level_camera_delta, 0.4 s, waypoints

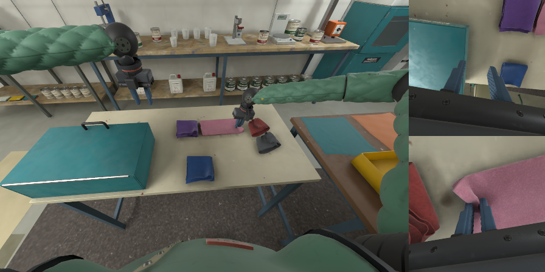R 207 610 628, -14 99 -1, -98 -14 -10, 12. L -242 336 487, 0 100 0, 100 0 -3, 39. Base. Head -5 48. Camera 627, 0 75 67, 100 0 0

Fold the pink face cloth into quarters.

R497502500499500499493 L500500500500500500500 B500500500
